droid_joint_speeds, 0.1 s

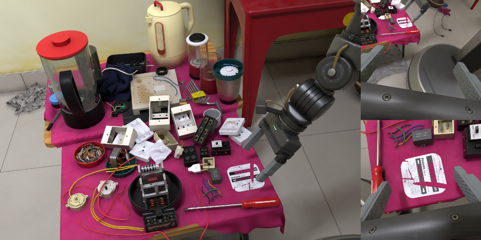R joints -31 32 -31 77 16 -4 -146, 194 -377 56, 60 6 -79, 10 -100 0, 98. L joints 59 28 -103 84 -37 33 -154, 368 46 311, -45 -74 -49, -87 50 5, 110. Torso joints 655. Camera 371 296 808, -1 -75 -66, -99 8 -9

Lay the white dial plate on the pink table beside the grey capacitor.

[-0.43, 0.28, 0.06, 0.74, 0.18, -0.32, -0.01, 0.08, 0.00, 0.00, 0.00, 0.00, 0.00, 0.00, 0.00, 0.00, -0.001]
